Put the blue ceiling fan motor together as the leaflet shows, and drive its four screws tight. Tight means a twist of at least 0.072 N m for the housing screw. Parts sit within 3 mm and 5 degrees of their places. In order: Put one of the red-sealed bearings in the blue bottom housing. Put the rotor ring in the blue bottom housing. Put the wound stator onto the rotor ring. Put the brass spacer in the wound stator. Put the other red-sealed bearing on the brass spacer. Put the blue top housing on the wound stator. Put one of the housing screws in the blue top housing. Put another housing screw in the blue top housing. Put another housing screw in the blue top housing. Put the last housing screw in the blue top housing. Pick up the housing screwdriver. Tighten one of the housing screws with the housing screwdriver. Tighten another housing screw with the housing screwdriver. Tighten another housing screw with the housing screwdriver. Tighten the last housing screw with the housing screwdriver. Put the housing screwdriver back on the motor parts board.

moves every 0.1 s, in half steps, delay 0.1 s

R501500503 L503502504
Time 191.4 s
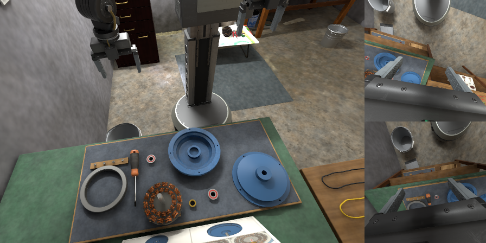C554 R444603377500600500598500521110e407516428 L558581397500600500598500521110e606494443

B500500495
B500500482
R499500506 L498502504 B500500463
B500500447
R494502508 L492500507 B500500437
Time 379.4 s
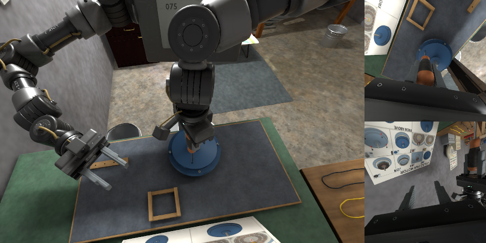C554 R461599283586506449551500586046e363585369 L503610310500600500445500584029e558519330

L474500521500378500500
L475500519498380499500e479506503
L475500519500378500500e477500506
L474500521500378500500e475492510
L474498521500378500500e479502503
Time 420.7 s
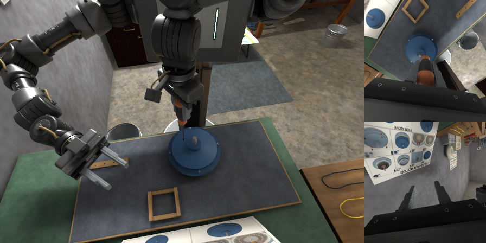C554 R461599283586506449551500586046e363585369 L498598326500600499428501570029e558512335

L547478508500378500500e546484505
L551496510500376500500e549490505
L550508507500376500500e547500497
L547524508502378501500e545516487
L543532508502378501500
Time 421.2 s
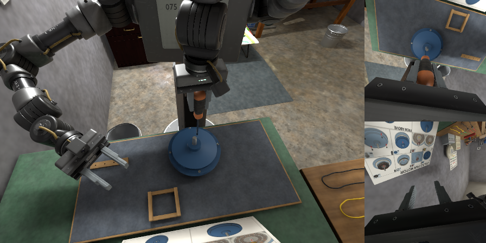C554 R461599283586506449551500586046e363585369 L509594328501600500403501475029e569509336

L544536506501378498500
L544536506501376498500e538522488
L543536508500376500500e535510497
L541536507500378500500e538514497
L540534509500380500500e537524489
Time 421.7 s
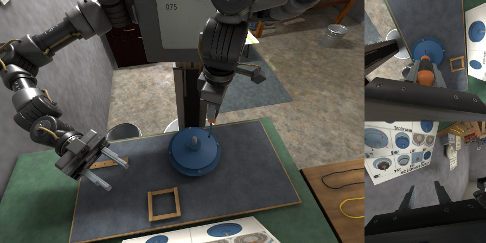C554 R461599283586506449551499586046e363585369 L519603330500600501471501404029e579514332

L539534506502386501500e535530488
L531528505500410500500
L521526504500438500500
L510528503500468500500
L504534502
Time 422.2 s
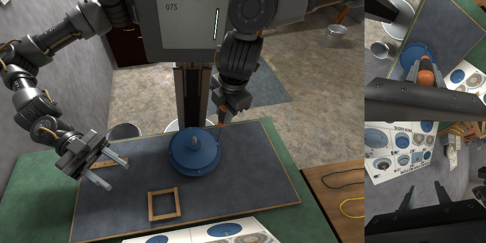C554 R461599283586506449551500586046e363585369 L528610331499600501550501413029e586520330

L500526500
L500512500
hold
hold
hold
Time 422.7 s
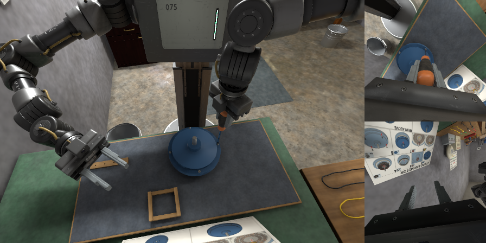C554 R461599283586506449551500586046e363585369 L528615331499600501555501416029e586524328

hold
L503506499
L505510498
L504514500
L503514499500504500500
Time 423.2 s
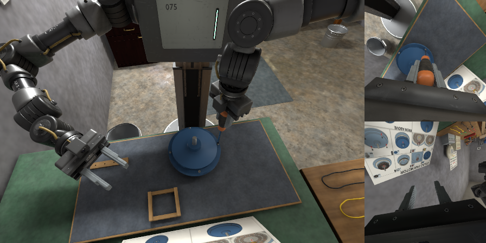C554 R461599283586506449551500586046e363585369 L528616331499600501555501416029e586524328

L500510500500522500500
L500510500500548500500
L500510500501584498500e492500498
L503510499501610498500e491498500
L503510499500624500500e495498502
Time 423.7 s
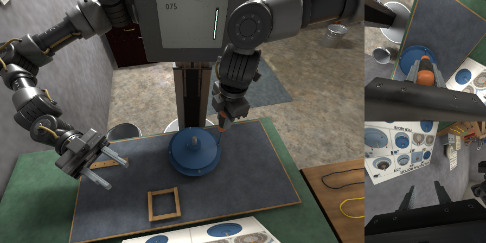C554 R461599283586506449551500586046e363585369 L528617331500600500529500404029e586525328

L504510500500628500500e496500500
L503510499500628500500e494498499
L503510499501628498500e491496500
L503510499501628498500e491498500
L503510499499630497500e494498499
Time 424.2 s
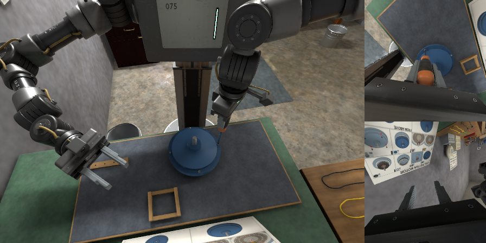C554 R461599283586506449551500586046e363585369 L528617331500600501432500427029e585523328

L503510499498630499500e494498499
L504510497498630499500e494498499
L504510497500628500500e496500500
L504510497499628497500e491498500
L502510496498628499500e493498501
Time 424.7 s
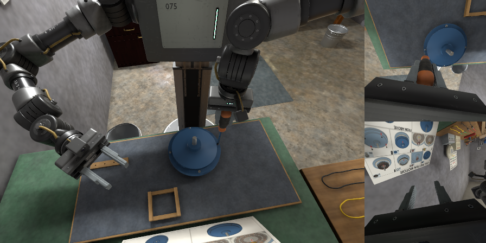C554 R461599284586506449551500586046e363585369 L528617331500600500403500524029e584522329

L502510496498628499500
L502510496498628499500
L502510496498630499500
L502510496498630499500e496498500
L502510496497628501500e496496503
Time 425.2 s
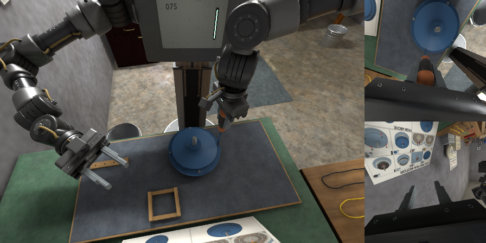C554 R461599284586506449551500586046e363585369 L528617331500600500474500597029e584521329

L502510496497628501500e499496502
L501510498497630501500e498500499
L501510498500630500500e498502499
L501510498500630500500e498502499
L501510498500628500500e498502499
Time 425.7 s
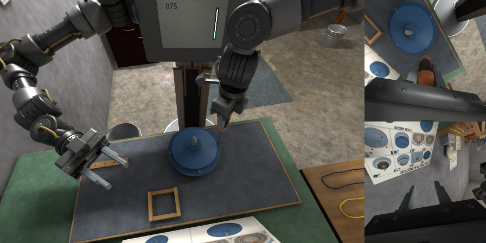C554 R461599283586506449551500586046e363585369 L529617331500600500572501570029e584519330

L501510498499620502500e498502499
L501510498499582502500
L501510498500538500500
L501510498500510500500
hold
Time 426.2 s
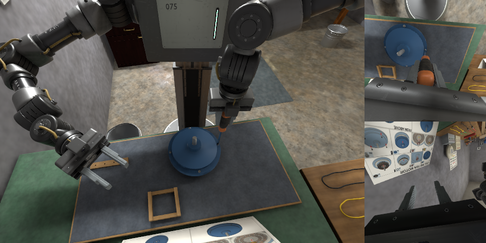C554 R461599283586506449551500586046e363585369 L529617331499600500600501499029e584518331

hold
L500498500
L500488500500496500500
L501486498500476500500
L500490500500450500500
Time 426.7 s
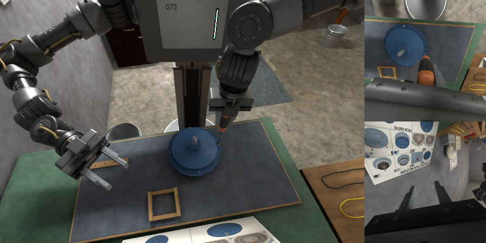C554 R461599283586506449551500586046e363585369 L529617331499600500600501499029e584518331

L502496501500418500500
L502498501500396500500e500500500
L501500498500382500500
L500500500500378500500
L500500500500376500500
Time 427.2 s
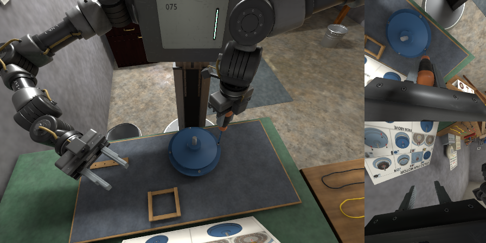C554 R461599283586506449551500586046e363585369 L529615331500600500579501562029e584517331

L502500501498378499500e500500500
L502500501498378499500
L502500501500378500500
L499498502500378500500e502502496
L502500501500376500500
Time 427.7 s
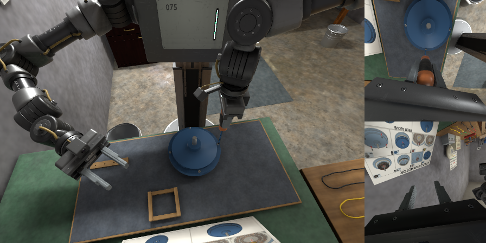C554 R461599283586506449551500586046e363585369 L529615331500600499488501599029e584519331

L502500501500376500500
L501500503500376500500e501504498
L499498502500378500500
L499498502500376500500
L499500502500376500500e501504498
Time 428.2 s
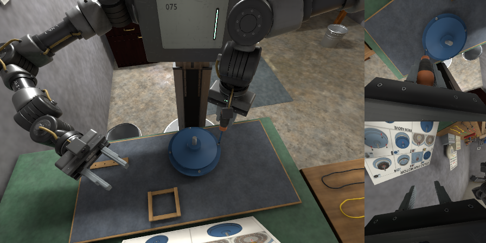C554 R461599283586506449551500586046e363585369 L529615331501600500409501542029e585520330

L502500501500376500500
L502500501500378500500
L499500502500378500500
L499500502501376498500e499504497
L497500501500376500500
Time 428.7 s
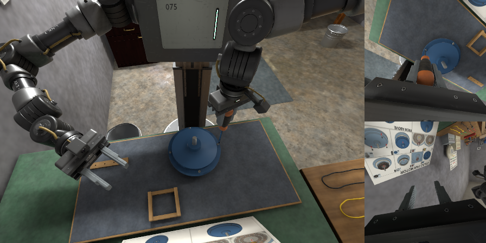C554 R461599283586506449551500586046e363585369 L529615331500600500417500444029e586522329

L498500499500376500500
L500500500500384500500e503504499
L500498500500424500500
L500498500500466500500
hold
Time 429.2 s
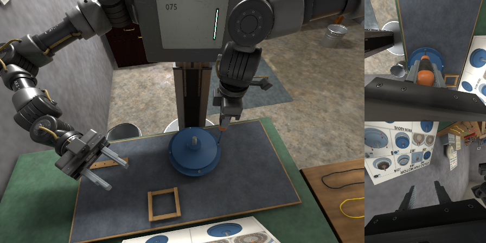C554 R461599283586506449551500586046e363585369 L529615331500600501495501400029e586522329

hold
hold
L500506500
L500512500
L500514500
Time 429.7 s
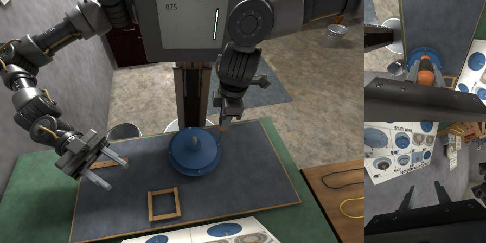C554 R461599283586506449551500586046e363585369 L529616331500600501498501400029e586523329

L500514500500504500500
L502510501500522500500
L502508501500548500500
L502508501501582498500
L503508499501606498500e494498499
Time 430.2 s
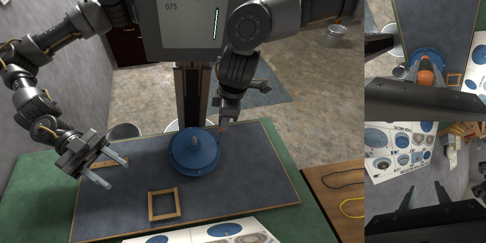C554 R461599283586506449551500586046e363585369 L528617331500600500478500402029e585524328

L503508499501620498500e493496501
L503508499501624498500e496496500
L503508499501624498500e491498500
L504508497501626498500e494498499
L504510497500624500500e496498500
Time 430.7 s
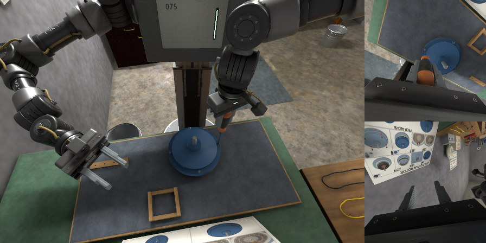C554 R461599283586506449551500586046e363585369 L528617331500600500407500464029e585523328

L504510497498624499500e496498500
L504510497498624499500e493498501
L502510496498624499500e493498501
L502510496498624499500
L502510496498626499500
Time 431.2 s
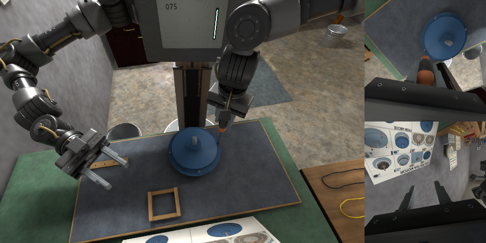C554 R461599284586506449551500586046e363585369 L528617331500600500421500561029e584521329

L502510496498626499500
L502510496498624499500e496498500
L502510496497624501500e495496502
L499510497497624501500e496496500
L499510497497624501500e496500500
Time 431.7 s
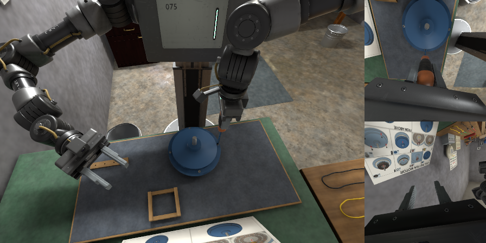C554 R461599284586506449551500586046e363585369 L528617331500600500511500599029e584520330

L499510497497624501500e498502499
L499510497499624502500e500502500
L499510497499624502500
L499510497499624502500
L498508499499618502500
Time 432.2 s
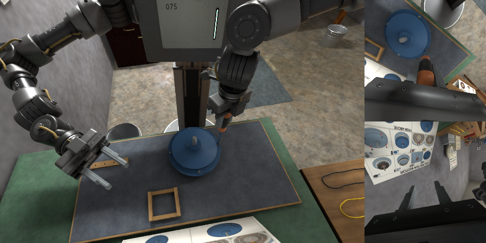C554 R461599283586506449551500586046e363585369 L528617331500600500590500543029e583519330

L498500499499580502500
L498492499499532502500
L498490499499486502500e504490506
L498492499499454502500e502492505
L502496501500420500500e502498501
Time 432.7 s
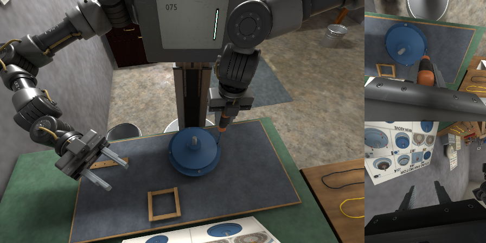C554 R461599283586506449551499586046e363585369 L528616331499600500600501507029e584518331

L502498501500394500500
L501500498500380500500
L501502498500378500500e499504497
L501500498500376500500
L502498501500378500500
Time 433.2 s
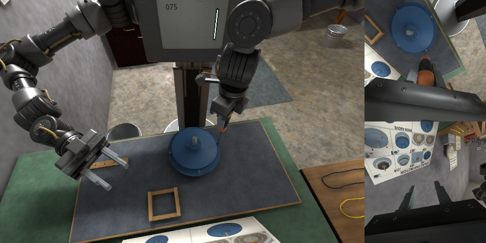C554 R461599283586506449551500586046e363585369 L528616331500600499556501583029e584519331

L502498501500378500500e501502498
L502500501500378500500
L500500500500376500500
L500500500500376500500e501504498
L502500501500378500500
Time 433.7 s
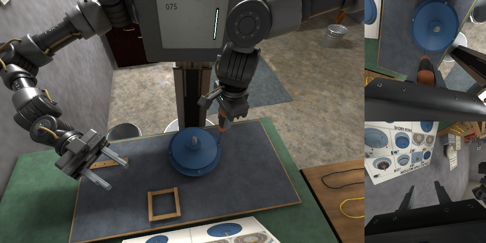C554 R461599283586506449551500586046e363585369 L528616331500600500458501591029e584520330

L502500501500378500500
L501500503500376500500
L501500503500376500500e498502499
L501500503500376500500
L501500503500378500500
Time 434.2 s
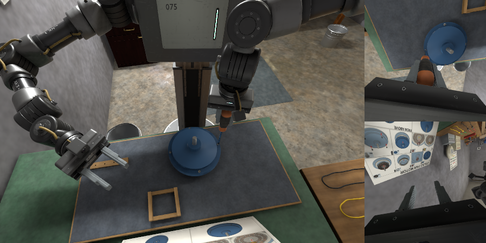C554 R461599283586506449551500586046e363585369 L529616331501600500401501512029e585521329

L499498502500378500500
L500500500501378498500e501504498
L500500500501376498500
L499500502500376500500
L499498502500376500500e504504497
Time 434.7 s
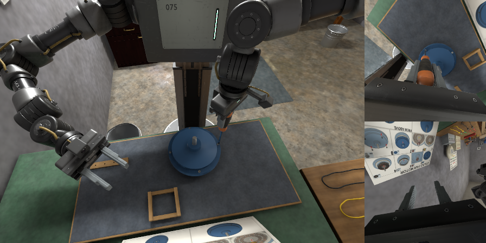C554 R461599283586506449551500586046e363585369 L529616331501600501438501422029e585522329

L499498502500384500500
L500500500500422500500
L500500500
hold
L500498500500500500500
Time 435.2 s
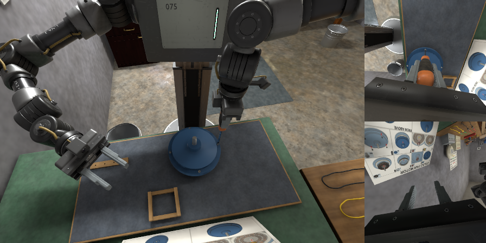C554 R461599283586506449551500586046e363585369 L528616331500600501498501400029e586523328

hold
L500502500
L500504500
L500508500
L500512500
L502512501500512500500
L502508501500534500500
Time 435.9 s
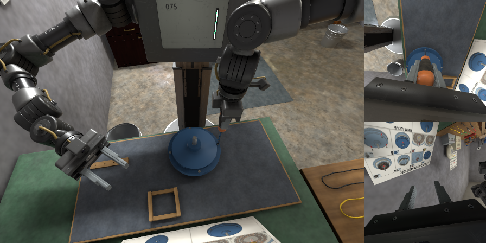C554 R461599283586506449551500586046e363585369 L528617331500600501498501400029e585524328

L502508501500566500500e497500501
L503508499501596498500e495496502
L503508499501616498500e495496502
L503508499501622498500e494498499
L503508499500624500500e494498499
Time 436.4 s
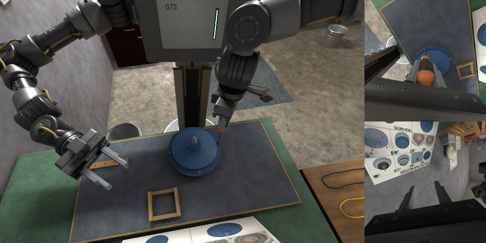C554 R461599283586506449551500586046e363585369 L528617331500600501444500417029e585523328

L503508499500624500500e493496501
L504508497500624500500
L504508497499624497500
L504508497498624499500
L502508496498624499500e493496501
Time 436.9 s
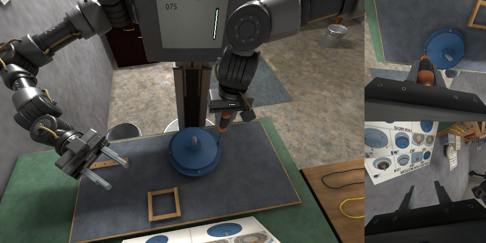C554 R461599283586506449551500586046e363585369 L528617331500600501400500504029e585522329

L502508496498624499500e490494502
L502508496498624499500e490494502
L502508496498626499500e493498501
L502508496498626499500e495498502
L499508497497624501500e493498501
